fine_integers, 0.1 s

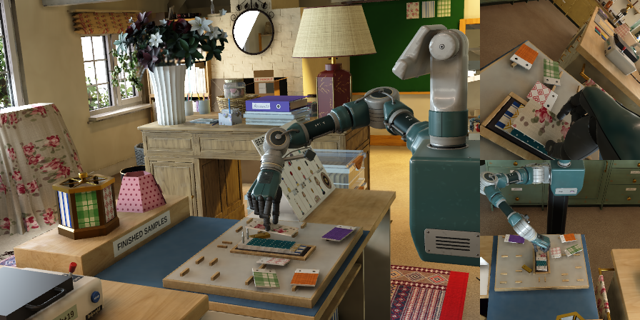R 503 -148 101, 1 -1 -100, 1 100 -1, 25, tips 15 17 124, 15 70 125, 6 45 63, -10 42 56, -22 41 51. Camera -43 1227 597, 40 -89 -21, -91 -40 -6
50291,-14827,10064,103,31361,-138,2534,1533,1687,12432,1452,6970,12521,639,4471,6303,-1001,4215,5611,-2184,4148,5077

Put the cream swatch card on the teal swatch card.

50250,-14881,9971,189,31358,-131,975,1623,3269,12136,1694,5297,12072,640,4427,6306,-1051,4169,5679,-2146,4150,5065
